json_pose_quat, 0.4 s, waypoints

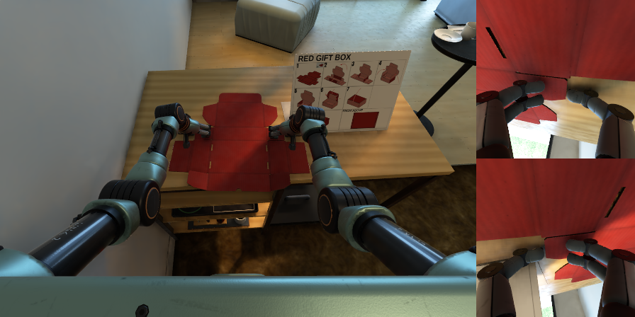R 690 -177 825, 42 19 -89, -7 98 18, 30, tips 0 -24 129, 12 22 130, -12 24 131. L 697 162 825, 41 -20 -89, 10 98 -18, 31, tips 0 25 129, 12 -23 130, -12 -24 131. Base. Head 0 57. Camera 123 0 1532, 54 0 -84, 0 -100 0
{"right": {"position": [0.690, -0.177, 0.825], "rotation": [0.215, -0.013, 0.972, 0.094], "gripper": 0.030, "thumb": [0.000, -0.024, 0.129], "index": [0.012, 0.022, 0.130], "middle": [-0.012, 0.024, 0.131]}, "left": {"position": [0.697, 0.162, 0.825], "rotation": [0.212, 0.032, 0.972, -0.098], "gripper": 0.031, "thumb": [0.000, 0.025, 0.129], "index": [0.012, -0.023, 0.130], "middle": [-0.012, -0.024, 0.131]}, "base": [0.000, 0.000, 0.000], "head": [-0.002, 0.999]}

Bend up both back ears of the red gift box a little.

{"right": {"position": [0.687, -0.166, 0.829], "rotation": [0.220, -0.015, 0.970, 0.105], "gripper": 0.032, "thumb": [0.000, -0.025, 0.130], "index": [0.012, 0.025, 0.132], "middle": [-0.012, 0.023, 0.131]}, "left": {"position": [0.694, 0.152, 0.829], "rotation": [0.216, 0.034, 0.970, -0.110], "gripper": 0.032, "thumb": [0.000, 0.025, 0.130], "index": [0.012, -0.023, 0.131]}, "base": [0.000, 0.000, -0.001]}
